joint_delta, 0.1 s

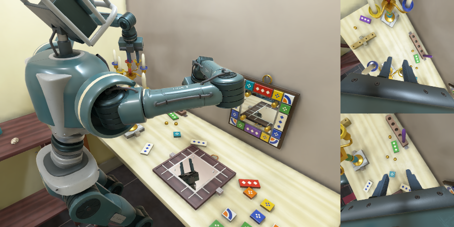R joints 101 40 -103 98 -73 56 -19, 508 -85 229, 14 45 -88, 95 -31 0, 48. L joints 126 48 -104 119 98 -98 -67, 411 225 343, 24 24 -94, 72 -70 1, 30. Torso joints 406. Base. Camera -180 -712 707, 57 63 -53, 75 -66 1

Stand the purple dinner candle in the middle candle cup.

R517388459441426432723491 L505603479482485497385500 B500500500
